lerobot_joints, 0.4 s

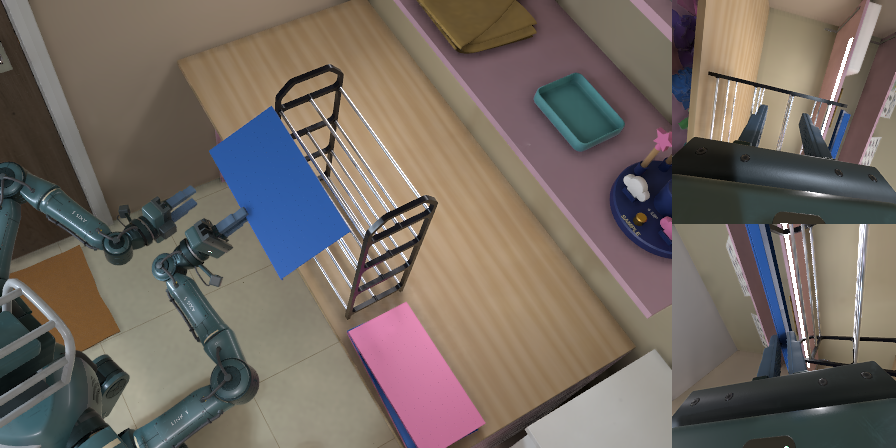R joints 106 14 -94 96 -12 -97 -1, 585 -40 377, 85 -24 46, 44 -12 -89, 10. L joints 111 42 -99 122 18 -79 3, 565 134 259, 100 2 -6, 6 0 100, 45. Torso joints 188. Base. Camera 102 -654 1728, 40 30 -87, 71 -70 8
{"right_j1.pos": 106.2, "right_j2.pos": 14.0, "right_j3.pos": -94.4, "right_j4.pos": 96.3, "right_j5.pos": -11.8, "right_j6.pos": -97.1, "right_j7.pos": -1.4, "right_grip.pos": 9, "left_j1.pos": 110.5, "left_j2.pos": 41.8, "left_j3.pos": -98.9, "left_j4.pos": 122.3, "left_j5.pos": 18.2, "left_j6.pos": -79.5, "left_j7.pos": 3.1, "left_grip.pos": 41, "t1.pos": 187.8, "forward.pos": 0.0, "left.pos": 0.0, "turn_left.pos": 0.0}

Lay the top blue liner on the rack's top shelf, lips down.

{"right_j1.pos": 108.6, "right_j2.pos": 14.1, "right_j3.pos": -89.6, "right_j4.pos": 85.2, "right_j5.pos": -0.5, "right_j6.pos": -84.8, "right_j7.pos": -5.0, "right_grip.pos": 0, "left_j1.pos": 110.6, "left_j2.pos": 41.8, "left_j3.pos": -98.8, "left_j4.pos": 122.3, "left_j5.pos": 18.2, "left_j6.pos": -79.5, "left_j7.pos": 3.0, "left_grip.pos": 41, "t1.pos": 187.4, "forward.pos": 0.1, "left.pos": 0.0, "turn_left.pos": 0.0}
